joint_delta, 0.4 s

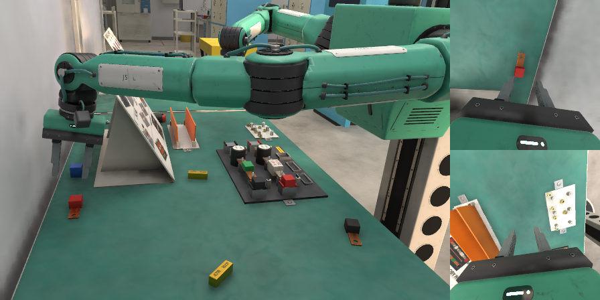R joints 118 79 -123 137 -91 82 -27, 383 -346 908, 0 0 -100, -99 11 0, 40. L joints 87 6 -89 40 80 -79 -53, 829 78 885, 19 1 -98, 98 2 19, 46. Torso joints 572. Base. Camera 693 830 1229, -23 -90 -38, -97 23 4

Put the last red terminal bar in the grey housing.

L472500498499485529509500 B500500500
